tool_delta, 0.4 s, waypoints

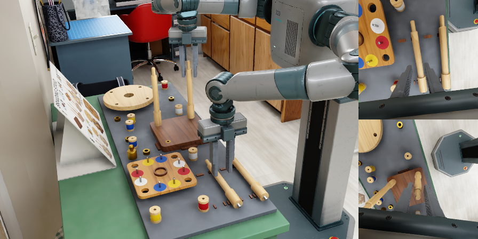R 11 523 1311, 0 100 0, 99 0 -14, 31. L 91 669 914, 0 100 0, 95 0 32, 34. Base. Camera 749, -2 48 88, 100 5 0

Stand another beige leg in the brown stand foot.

R502500500500500536469 L501501531 B500500500
